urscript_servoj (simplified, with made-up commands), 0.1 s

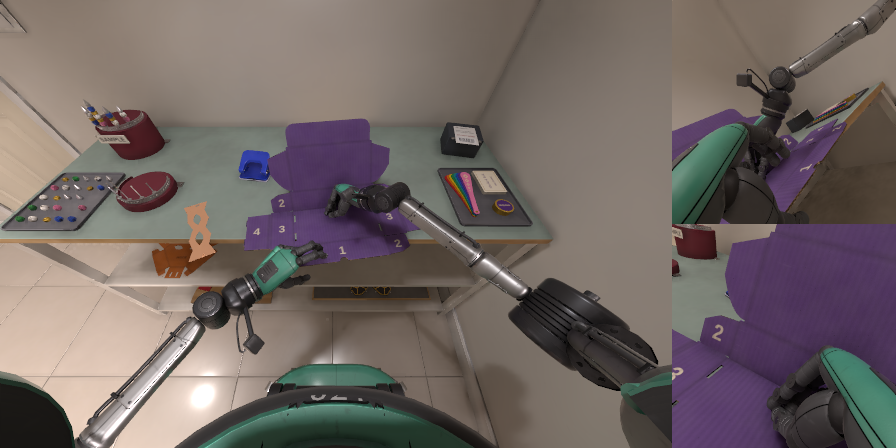R joints 41 25 -50 85 50 -40 26, 556 17 799, -5 48 -87, 93 33 13, 0, tips 15 40 121, 24 49 125, 4 46 122, -10 42 61, -22 40 55. L joints -18 32 -16 118 106 -23 -85, 376 57 810, 43 -57 -70, -48 51 -71, 60, tips 15 -11 125, 23 -86 126, 6 -85 125, -10 -40 65, -22 -39 59. Torso joints 256. Base. Head 0 46. Camera 125 1 1302, 61 0 -79, 0 -100 0
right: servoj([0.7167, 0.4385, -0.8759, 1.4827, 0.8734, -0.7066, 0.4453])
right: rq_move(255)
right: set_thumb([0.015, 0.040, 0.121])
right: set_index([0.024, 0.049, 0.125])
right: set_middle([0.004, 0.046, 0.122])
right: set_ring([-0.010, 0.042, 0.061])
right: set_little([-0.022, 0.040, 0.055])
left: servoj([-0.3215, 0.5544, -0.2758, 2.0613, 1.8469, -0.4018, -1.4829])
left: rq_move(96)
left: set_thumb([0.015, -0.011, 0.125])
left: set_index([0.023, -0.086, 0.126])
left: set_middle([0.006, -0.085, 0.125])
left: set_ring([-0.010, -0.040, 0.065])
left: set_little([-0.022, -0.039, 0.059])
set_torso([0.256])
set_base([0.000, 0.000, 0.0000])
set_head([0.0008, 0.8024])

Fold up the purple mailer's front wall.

right: servoj([0.7081, 0.4350, -0.8844, 1.4556, 0.8817, -0.6994, 0.4296])
right: set_thumb([0.015, 0.039, 0.121])
right: set_index([0.024, 0.049, 0.126])
right: set_middle([0.003, 0.052, 0.127])
right: set_ring([-0.010, 0.042, 0.060])
right: set_little([-0.021, 0.041, 0.055])
left: servoj([-0.2711, 0.4428, -0.3090, 1.9369, 1.8524, -0.4598, -1.6246])
left: rq_move(79)
left: set_thumb([0.015, -0.006, 0.124])
left: set_index([0.023, -0.087, 0.126])
left: set_middle([0.006, -0.087, 0.126])
set_base([0.000, 0.000, -0.0002])
set_head([0.0013, 0.8008])
